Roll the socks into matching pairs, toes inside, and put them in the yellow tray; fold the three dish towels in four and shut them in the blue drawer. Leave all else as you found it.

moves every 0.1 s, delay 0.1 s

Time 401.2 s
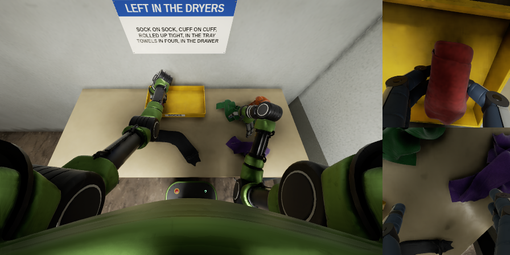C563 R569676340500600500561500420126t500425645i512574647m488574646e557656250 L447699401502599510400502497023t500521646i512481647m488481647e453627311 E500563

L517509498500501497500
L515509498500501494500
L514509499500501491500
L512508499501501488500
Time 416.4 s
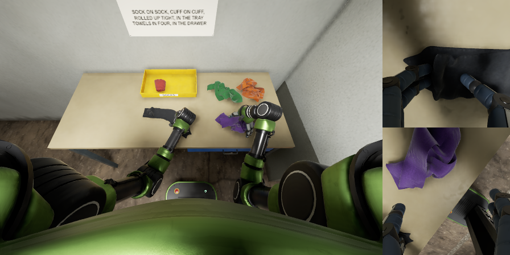C563 R568677343500600500561500421126t500425645i512574647m488574646e556656254 L485710356502600496447504585045t500531645i512469646m488469646e454654266 E500563

L500500498t500520500i500485500m500485500
L501500497t500522499
L501500496501500500500t500518499
L501500496
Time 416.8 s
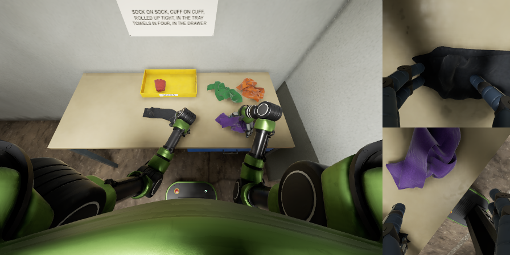C563 R568677343500600500561500421126t500425645i512574647m488574646e556656254 L485710356502600497447504585076t500549645i512457647m488457647e454654266 E500563

L501500496
L501500496t500501500
L501499496t500498500
L502499496t500496500
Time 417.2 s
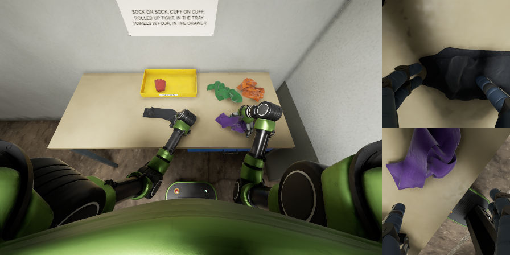C563 R568677343500600500561500421126t500425645i512574647m488574646e556656254 L485710355502600497447503585084t500556644i512455646m488455646e453654265 E500563

L502499496t500494501
Lt500493501
L501500496t500494501
L501500496t500494500
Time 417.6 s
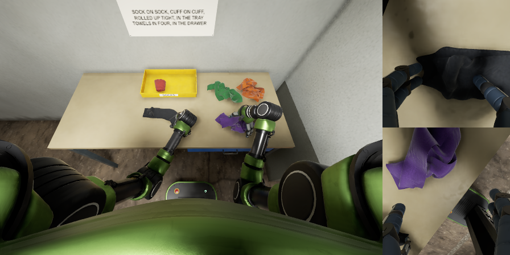C563 R568677343500600500561500421126t500425645i512574647m488574646e556656254 L486710354502600497447503585078t500550645i512455646m488455646e453654264 E500563

L501500496
L501500497t500496500
L501500498500500500500
hold
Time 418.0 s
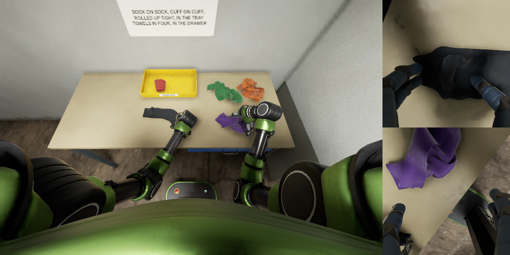C563 R568677343500600500561500421126t500425645i512574647m488574646e556656254 L486710353502600498447503585074t500546645i512455646m488455646e453654264 E500563

Lt500499501
Lt500500501
hold
L499500499500500500500
Lt500501500
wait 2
L500501499501500501500
L500501498502501501500t500502499
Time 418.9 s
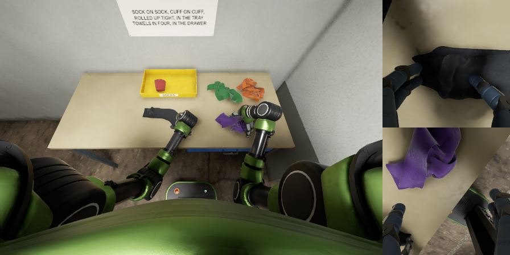C563 R568677343500600500561500421126t500425645i512574647m488574646e556656254 L486710353501600498447502585074t500546646i512455646m488455646e453654263 E500563

L500501496502503501500
L500501494501505500500
L499500491501508500500t500501500
L499500487500509500500
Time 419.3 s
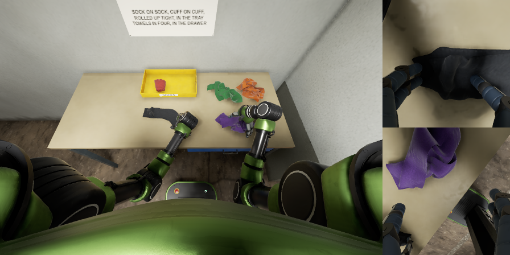C563 R568677343500600500561500421126t500425645i512574647m488574646e556656254 L487710352500600500449500586075t500547645i512455646m488455646e453655262 E500563

L499499484500510500500
L500500483500510500500
L500499483500510500500
L499500484500510500500t500499500
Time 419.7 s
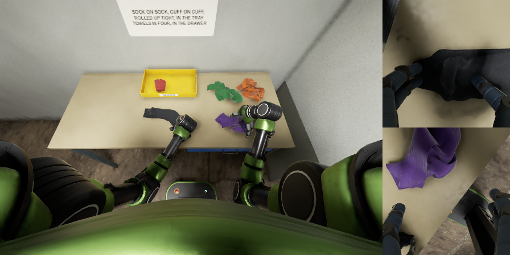C563 R568677343500600500561500421126t500425645i512574647m488574646e556656254 L487710348500600500458500591076t500548645i512455646m488455646e450655258 E500563

L498500485500510500500t500498500
L497500485500510500500t500498501
L497500484500510500500
L496499484500510500500
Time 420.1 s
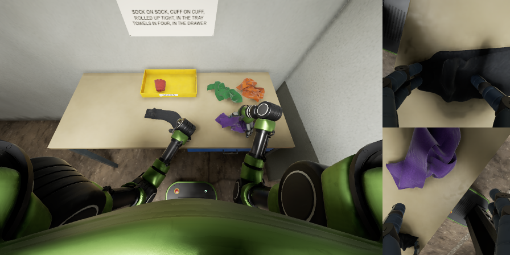C563 R568677343500600500561500421126t500425645i512574647m488574646e556656254 L486710344500600500468500595076t500547645i512455646m488455646e448656253 E500563

L496500483500510499500
L497500484500510499500
L498500483499509500500
L499500483499507500500t500498500
